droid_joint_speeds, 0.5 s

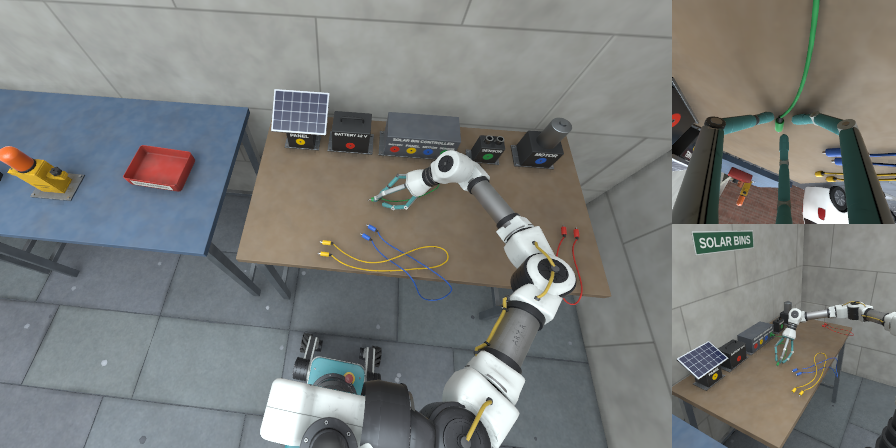R joints 90 37 -97 64 -55 64 16, 685 -54 18, 0 59 -81, -100 0 0, 33, tips 0 -24 200, 16 12 198, -21 12 200. Torso joints 265. Base. Camera 135 3 947, 41 8 -91, 18 -98 0

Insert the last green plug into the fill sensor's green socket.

[-0.01, 0.00, 0.00, -0.01, 0.00, 0.00, -0.01, 0.95, 0.000, 0.028, 0.000, -0.022, -0.013, -0.001, 0.026, -0.014, 0.000, -0.001, 0.000, 0.000, 0.000]
